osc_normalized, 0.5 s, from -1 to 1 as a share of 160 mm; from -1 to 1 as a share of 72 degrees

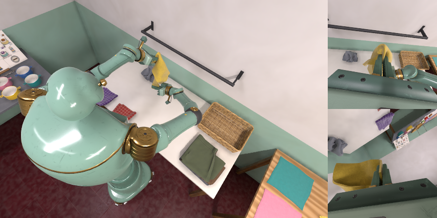R 537 -81 370, 22 91 -35, -89 33 30, 4. L 560 -78 614, 71 -40 -58, -50 -87 -1, 5. Base. Camera -147 -349 1288, 50 13 -86, 34 -94 6

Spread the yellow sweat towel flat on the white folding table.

[-0.009, -0.008, 0.024, -0.014, -0.067, 0.020, 0.90, 0.008, 0.040, -0.023, 0.000, 0.000, 0.000, 1.00, 0.000, 0.000, 0.000]
